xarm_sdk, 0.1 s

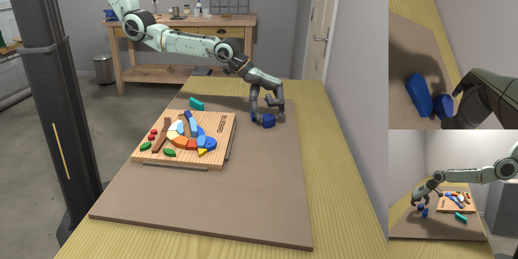R 699 -343 56, 6 -45 -89, 100 8 3, 36, tips 20 18 149, 20 94 150, 8 53 89, -13 49 80. Base. Camera 390 -1269 509, 5 88 -47, 100 -7 -4
arm.set_servo_cartesian([698.9, -343.4, 56.1, 177.8, 26.8, 93.4])
arm.set_gripper_position(264)
arm.move_thumb(19.8, 18.4, 148.8)
arm.move_index(19.6, 93.8, 150.1)
arm.move_middle(8.2, 52.6, 89.4)
arm.move_ring(-13.4, 48.6, 79.6)
base.move(0.0, 0.0, 0.0)

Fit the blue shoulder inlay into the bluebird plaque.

arm.set_servo_cartesian([699.0, -343.4, 53.7, 177.8, 26.8, 93.5])
arm.set_gripper_position(261)
arm.move_thumb(19.9, 18.1, 149.3)
arm.move_index(19.4, 93.5, 150.2)
arm.move_middle(7.7, 52.7, 89.8)
arm.move_ring(-13.4, 48.5, 79.1)
base.move(0.1, 0.0, 0.0)
